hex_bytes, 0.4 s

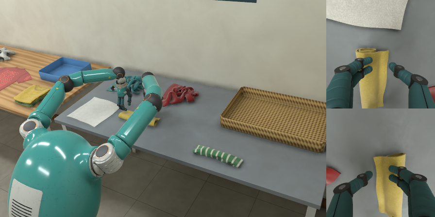R -164 1093 1574, 1 100 4, -50 4 -86, 36, tips 0 -27 146, 12 26 147, -12 26 147. L -331 1094 1664, 3 100 4, 50 -5 87, 36, tips 0 27 146, 12 -26 147, -12 -26 147. Base. Camera 1153, -5 56 82, 100 10 0

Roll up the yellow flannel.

7398637F67C6802802A2F8007B280080084B8008008428018D97BB73C83A801800B64800800800800800800800800800800800800
